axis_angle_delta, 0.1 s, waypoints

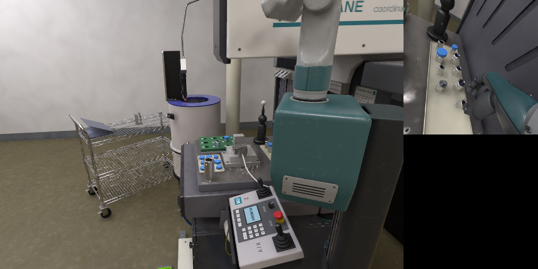R 74 -609 88, 1 0 -100, -16 -99 0, 27, tips 15 26 124, 24 68 125, 6 68 125, -10 41 66, -22 39 59. Base. Camera 61 570 610, 38 -85 -36, -92 -40 -3

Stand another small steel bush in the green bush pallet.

position: -0.8 0.5 -0.9; rotation: 0.39 0.73 -0.57 0.3; gripper: 2.6; thumb: 0.0 0.0 0.0; index: 0.0 0.0 0.0; middle: 0.0 0.0 0.0; ring: 0.0 0.0 -0.1; little: 0.0 0.0 0.0
base: 0.0 0.0 0.1
